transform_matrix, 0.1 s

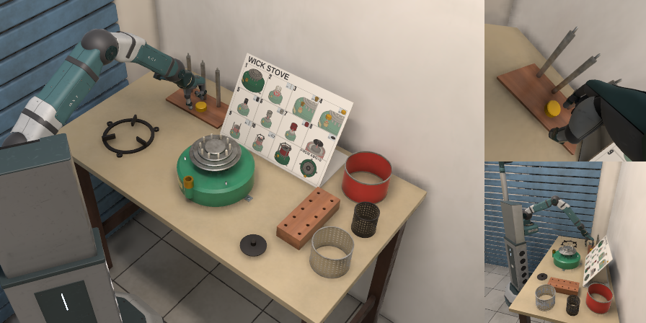R 459 -558 72, -2 -2 -100, 60 -80 0, 32, tips 15 14 125, 15 79 126, 6 44 74. Base. Camera -1193 -174 1427, 68 -23 -70, -32 -95 0
matrix: 0.802 0.598 -0.022 0.459 0.597 -0.802 -0.019 -0.558 -0.029 0.003 -1.000 0.072; gripper: 0.032; thumb: 0.015 0.014 0.125; index: 0.015 0.079 0.126; middle: 0.006 0.044 0.074
base: 0.000 0.000 0.000

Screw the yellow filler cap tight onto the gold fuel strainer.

matrix: 0.815 0.580 -0.001 0.484 0.580 -0.815 -0.008 -0.576 -0.005 0.006 -1.000 0.068; thumb: 0.015 0.014 0.124; index: 0.015 0.080 0.126
